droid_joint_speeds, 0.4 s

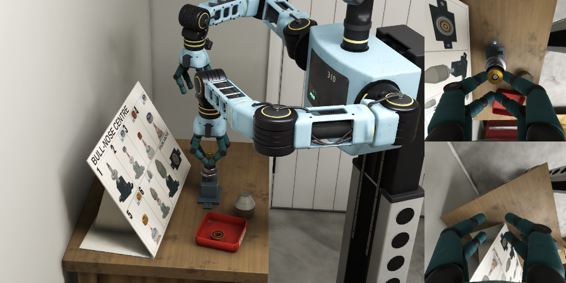R joints 73 97 -65 128 -84 95 81, 341 -375 201, 0 0 -100, -66 75 0, 31, tips 18 -23 131, 19 24 131, -19 24 131, -19 -24 131. L joints 91 -1 -95 87 -89 85 -118, 387 -101 136, 0 0 -100, -90 43 0, 19, tips 19 17 131, 19 -18 131, -19 -6 127, -19 5 127. Torso joints 752. Base. Camera 895 1344 1108, -29 -81 -52, -95 33 2

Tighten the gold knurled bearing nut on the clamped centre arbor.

[0.00, 0.00, 0.00, 0.00, 0.00, 0.00, 0.00, 0.72, 0.000, 0.000, 0.000, 0.000, 0.000, 0.000, 0.000, 0.000, 0.000, 0.000, 0.000, 0.000, -0.01, -0.07, 0.01, -0.14, 0.01, 0.02, -1.19, 0.96, 0.000, 0.000, 0.000, 0.000, 0.000, 0.000, 0.000, 0.000, 0.000, 0.000, 0.000, 0.000, 0.000, 0.000, 0.000, 0.000]
